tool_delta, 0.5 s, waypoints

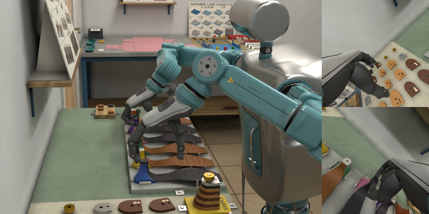R -73 528 1348, 0 100 0, -99 0 -10, 9, tips 18 29 106, 18 64 108, 6 43 69. L 2 394 836, 0 100 0, 99 0 12, 80, tips 15 1 125, 24 -94 125, 7 -94 125. Base. Camera 602, 1 32 95, 100 -2 0

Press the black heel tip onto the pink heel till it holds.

R499500523500500500491t502520490i504481489m500500495 L500499501500500500501t500500500i500500500m500500500 B500500500
